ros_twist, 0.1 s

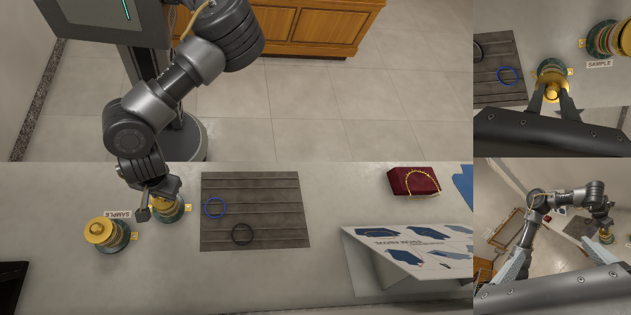R 329 64 515, 22 88 -42, 83 -39 -40, 110. L 595 229 122, 0 0 -100, -22 -98 0, 29. Base. Camera 790 378 765, -45 6 -89, -5 99 9

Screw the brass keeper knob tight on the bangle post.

right_twist: {linear: {x: 0.000, y: 0.000, z: 0.000}, angular: {x: 0.00, y: 0.00, z: 0.00}}
right_gripper: {position: 0.110}
left_twist: {linear: {x: 0.000, y: 0.000, z: 0.000}, angular: {x: -0.01, y: -0.01, z: -1.97}}
left_gripper: {position: 0.019}
cmd_vel: {linear: {x: 0.000, y: 0.000}, angular: {z: 0.00}}
